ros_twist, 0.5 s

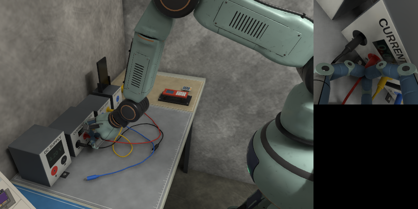R 636 15 42, 71 -5 -70, 28 -90 35, 2, tips 0 -9 132, 6 4 129, -8 7 133. Base. Camera 210 597 625, 25 -80 -54, -95 -30 0

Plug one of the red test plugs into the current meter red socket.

twist: {linear: {x: -0.029, y: -0.013, z: 0.018}, angular: {x: -0.01, y: 0.02, z: -0.02}}
gripper: {position: 0.017}
thumb: {thumb_x: 0.000, thumb_y: -0.032, thumb_z: 0.009}
index: {index_x: 0.022, index_y: 0.013, index_z: 0.011}
middle: {middle_x: -0.032, middle_y: 0.018, middle_z: 0.012}
cmd_vel: {linear: {x: 0.001, y: 0.000}, angular: {z: 0.000}}
